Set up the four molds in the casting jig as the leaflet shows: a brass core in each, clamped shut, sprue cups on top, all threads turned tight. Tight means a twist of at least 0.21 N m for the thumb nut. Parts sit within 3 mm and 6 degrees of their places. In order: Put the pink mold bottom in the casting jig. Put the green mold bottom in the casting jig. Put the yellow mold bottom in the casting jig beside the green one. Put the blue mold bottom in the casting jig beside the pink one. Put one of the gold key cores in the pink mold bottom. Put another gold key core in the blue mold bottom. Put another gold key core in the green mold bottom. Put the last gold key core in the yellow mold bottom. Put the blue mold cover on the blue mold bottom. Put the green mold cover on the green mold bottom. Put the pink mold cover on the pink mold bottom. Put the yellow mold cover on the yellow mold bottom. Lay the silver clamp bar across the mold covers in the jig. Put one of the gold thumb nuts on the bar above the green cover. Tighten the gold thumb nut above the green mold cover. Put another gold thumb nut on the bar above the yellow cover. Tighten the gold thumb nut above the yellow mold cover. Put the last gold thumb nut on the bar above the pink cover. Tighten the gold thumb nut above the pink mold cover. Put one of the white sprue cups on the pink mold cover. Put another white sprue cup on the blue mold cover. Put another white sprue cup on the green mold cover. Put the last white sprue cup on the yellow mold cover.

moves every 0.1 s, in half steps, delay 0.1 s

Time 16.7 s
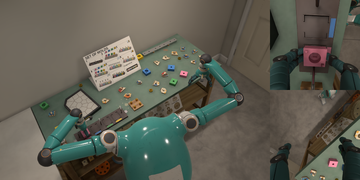C549 R594793511500600500402500520126t500425646i512574647m488574647e634768457 L393825439500600502556502417050t500533645i512467646m488467646e370757367

hold
L500504498t500487497i500511498m500511498
L500502498t500499500i500501500m500501500
Lt500502500i500499500m500499500
Lt500503500i500498500m500498500
Lt500503500i500497500m500497500
Lt500507500i500493500m500493500
L500500500i500493500m500493500
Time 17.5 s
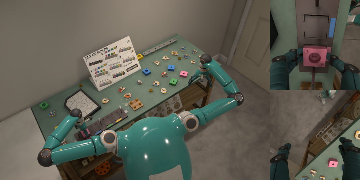C549 R594793511500600500402500520126t500425646i512574647m488574647e634768457 L393825439500600502556501417057t500537645i512463646m488463646e370757367

Lm500495500
Li500498500m500499500
hold
L500496500i500501500
L500478500t500501501
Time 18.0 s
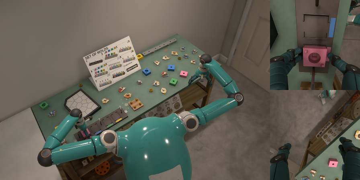C549 R594793511500600500402500520126t500425646i512574647m488574647e634768457 L393825439500600502556501417068t500543645i512457646m488458646e370757367

L500458500500496500500
L500448500500476500500
L498446498500454500500e500506498
L487452496500440500500e499510496
L475460497500432498500
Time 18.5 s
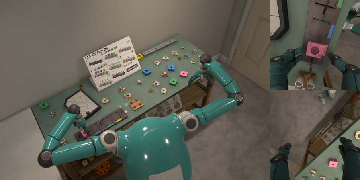C549 R594793511500600500402500520126t500425646i512574647m488574647e634768457 L391811439499600502578502438068t500544646i512458646m488458646e370758366

L462474495500428498500
L454488493500426500500
L449496492500428500500
L449498492500430500500
L449498492500428500500e504504491
